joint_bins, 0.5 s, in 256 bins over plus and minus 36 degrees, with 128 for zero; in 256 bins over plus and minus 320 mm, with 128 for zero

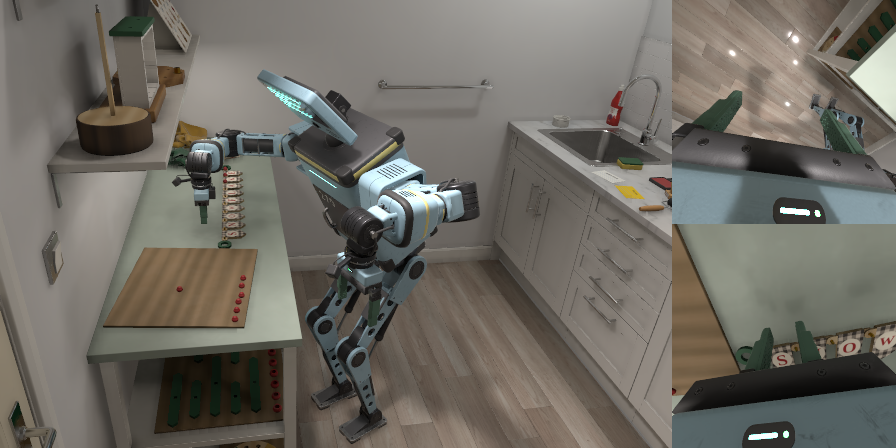R joints 106 56 -75 112 86 -99 78, 473 -286 65, -1 -1 -100, -40 -92 1, 32. L joints 17 114 12 85 113 -92 1, 428 579 213, 0 0 -100, 0 -100 0, 110. Torso joints 396. Base. Camera 1058 1417 977, -49 -73 -47, -84 54 4

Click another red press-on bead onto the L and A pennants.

134 53 119 108 122 123 183 75 128 128 128 128 128 128 128 255 128 128 128 128
